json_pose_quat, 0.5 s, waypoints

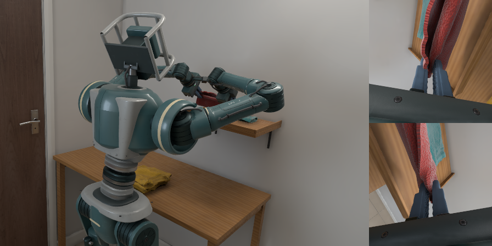R 543 -116 525, 82 4 -57, 57 3 82, 8. L 539 80 525, 82 5 -57, -57 -2 -82, 9. Base. Camera -679 -835 754, 75 62 -24, 65 -76 8
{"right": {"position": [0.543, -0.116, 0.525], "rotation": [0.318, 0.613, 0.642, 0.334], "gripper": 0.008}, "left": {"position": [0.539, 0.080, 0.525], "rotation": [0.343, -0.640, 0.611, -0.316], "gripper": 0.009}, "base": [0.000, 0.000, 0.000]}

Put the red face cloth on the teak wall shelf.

{"right": {"position": [0.622, -0.111, 0.505], "rotation": [0.302, 0.619, 0.649, 0.324], "gripper": 0.005}, "left": {"position": [0.618, 0.084, 0.505], "rotation": [0.331, -0.646, 0.617, -0.304], "gripper": 0.006}}
